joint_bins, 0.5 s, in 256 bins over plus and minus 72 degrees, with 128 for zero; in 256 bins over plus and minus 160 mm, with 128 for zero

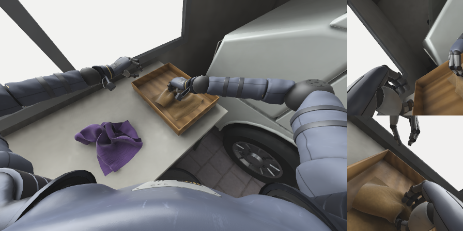R joints 80 29 -101 97 38 -32 53, 580 30 41, 19 19 -96, 69 67 27, 37, tips 15 21 124, 21 73 125, 4 73 125, -12 70 122, -28 74 109. L joints 82 65 -101 98 28 7 54, 628 220 137, 49 -42 -77, -58 50 -64, 20, tips 15 -29 124, 21 -64 125, 4 -65 125, -13 -64 122, -28 -67 109. Torso joints 618. Base. Head 3 58. Camera 119 4 535, 53 3 -85, 6 -100 0

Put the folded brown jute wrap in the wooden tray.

131 129 128 130 132 126 127 97 128 128 128 128 128 128 128 127 128 128 128 128 128 128 128 128 128 128 128 128 128 128 54 128 128 128 128 128 128 128 128 128 128 128 128 128 128 128 128 128 128 128 128 128
